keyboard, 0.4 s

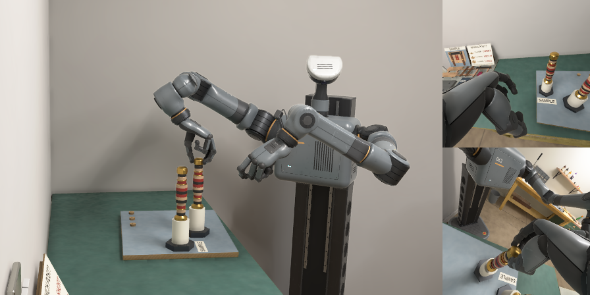R -56 382 1842, -1 100 1, 100 1 3, 23, tips 16 27 123, 25 66 125, 6 66 124, -13 40 59. L 111 390 1639, -18 90 39, 77 -11 63, 25, tips 18 -18 108, 26 -74 109, 6 -44 75, -13 -40 66. Camera 648, 1 18 98, 100 -4 0

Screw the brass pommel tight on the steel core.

R> d1 s1 e47 x15 ring 0 1 -1
